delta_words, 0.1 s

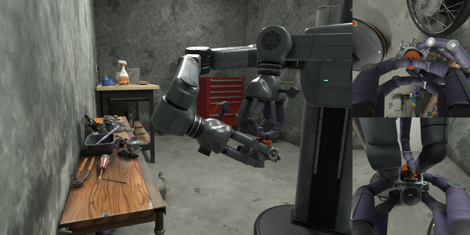R 218 217 615, 89 44 14, 19 -8 -98, 53, tips 22 -36 176, 22 36 175, -22 11 174, -22 -16 174. L 233 180 641, -12 99 -4, -87 -12 -48, 1, tips 22 10 156, 22 -10 156, -22 -7 155, -22 7 154. Camera 337, 0 18 98, 100 0 0

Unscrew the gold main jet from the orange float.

R up 1 tipaway 0 close 15t499525492i502468488m502487495r501507498 L left 7 up 1 near 7 tipaway 3 ccw 26 tipleft 1 close 1t500491495i500515491m500512493r500489494
